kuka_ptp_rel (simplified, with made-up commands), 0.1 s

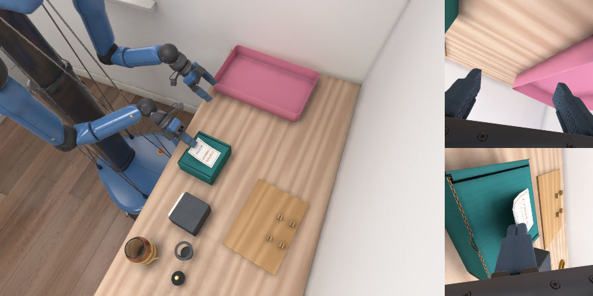R joints -45 -3 102 -44 -65 147, 501 2 121, 81 -9 -58, 57 -6 82, 0. L joints 4 -17 129 0 -67 15, 473 242 167, 70 4 -71, -24 95 -18, 94. Torso joints 736. Base. Camera 881 -420 1123, -23 40 -89, 91 40 -6

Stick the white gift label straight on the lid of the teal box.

R: PTP_REL {A1 -0.12, A2 -0.14, A3 -0.98, A4 -0.43, A5 0.70, A6 0.97}
